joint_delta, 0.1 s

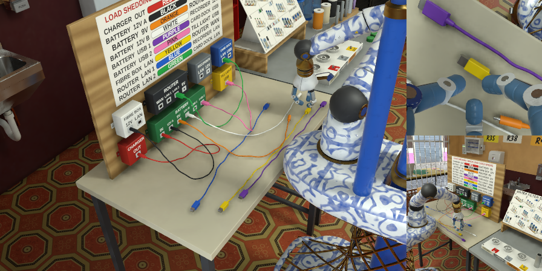R joints 105 55 82 137 99 -65 119, 302 -247 54, 1 -21 -98, -1 98 -21, 20, tips 0 -19 147, 15 9 146, -15 9 146. Torso joints 557. Base. Camera -273 1089 975, 52 -61 -60, -80 -60 -8

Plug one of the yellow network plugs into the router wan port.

R502502491506490506505503t500499500i502501501m498501501 B500500500
